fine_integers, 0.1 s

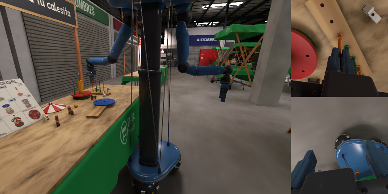R 42 -562 856, 0 0 -100, -98 18 0, 94. L 225 720 901, 0 0 -100, 78 -63 0, 6. Base. Camera -1096 -176 1168, 94 20 -28, 21 -98 1
4192,-56238,85631,20115,-24085,16,9400,22505,72017,90065,-28353,-13491,-97,600,0,0,0

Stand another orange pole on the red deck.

4197,-56232,85611,20115,-24085,14,9400,22511,72023,90838,-28353,-13492,-100,23,18,5,-1
